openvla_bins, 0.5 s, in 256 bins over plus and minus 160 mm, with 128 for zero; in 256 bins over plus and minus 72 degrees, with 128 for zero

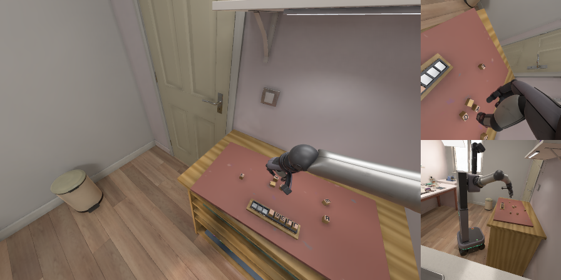R 258 139 563, 43 67 60, -55 -34 77, 14, tips 13 21 104, 13 58 105, 6 36 62, -8 34 55. Base. Head 0 40. Camera 1473, 0 -77 -64

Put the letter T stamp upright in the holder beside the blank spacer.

135 135 165 142 176 156 46 128 128 128 128 128 128 128 128 128 128 128 128 128 128 128 128 128
